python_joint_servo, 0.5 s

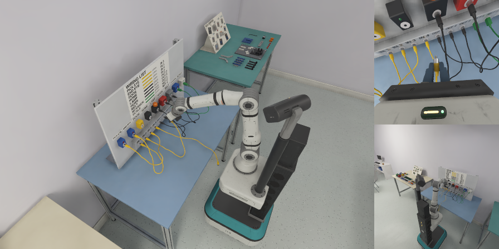R joints -16 6 106 -19 45 41, 583 92 209, 45 -12 -88, -25 -97 0, 13. Torso joints 349. Base. Camera -20 948 1254, 34 -60 -72, -87 -49 0
arm.servo_j([-0.273, 0.112, 1.849, -0.339, 0.780, 0.715])
arm.gripper.move(0.013)
torso.move(0.349)
base.move(0.000, 0.000, 0.000)

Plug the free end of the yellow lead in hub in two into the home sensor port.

arm.servo_j([-0.263, 0.303, 1.576, -0.172, 0.794, 0.357])
arm.gripper.move(0.000)
